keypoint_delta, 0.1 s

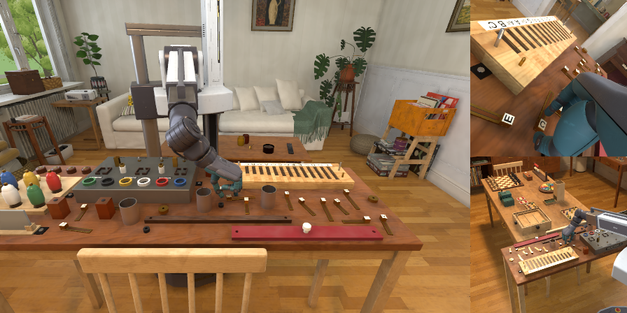R -13 400 570, 3 100 1, 99 -3 16, 11, tips 15 26 121, 15 69 123, 6 36 87, -8 31 78, -18 32 70. Base. Camera 426, 1 44 90, 100 -2 0

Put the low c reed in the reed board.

R500506501494501498503501499t500500500i500500500m500500500r500500499l500500501 B500500500
